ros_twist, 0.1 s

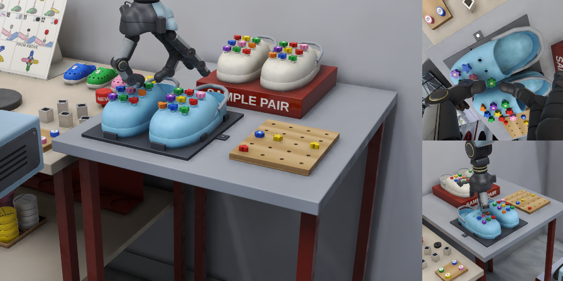R 695 -26 940, 0 -1 -100, 82 -57 1, 24, tips 0 -25 158, 30 123 158, 0 23 161, -30 122 159. Camera -504 -618 1386, 86 32 -40, 36 -93 1

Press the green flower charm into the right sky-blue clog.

twist: {linear: {x: 0.019, y: -0.013, z: 0.020}, angular: {x: 0.04, y: -0.08, z: 0.00}}
gripper: {position: 0.025}
thumb: {thumb_x: 0.000, thumb_y: 0.000, thumb_z: 0.000}
index: {index_x: 0.000, index_y: 0.006, index_z: -0.012}
middle: {middle_x: 0.000, middle_y: 0.000, middle_z: 0.000}
ring: {ring_x: 0.000, ring_y: 0.000, ring_z: 0.000}
